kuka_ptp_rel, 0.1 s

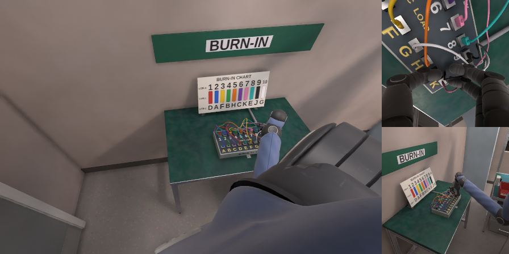R joints -2 6 55 106 12 -93 -9, 375 -811 71, 10 -27 -96, 52 -81 28, 13, tips 0 -19 159, 15 17 160, -15 17 160. Torso joints 943. Base. Head -35 50. Camera 115 -52 955, 53 -36 -77, -57 -82 0

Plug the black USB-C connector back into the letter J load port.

PTP_REL {A1 0.21, A2 -0.13, A3 0.29, A4 0.03, A5 -0.03, A6 -0.01, A7 -0.29}
GRIP(13.1)
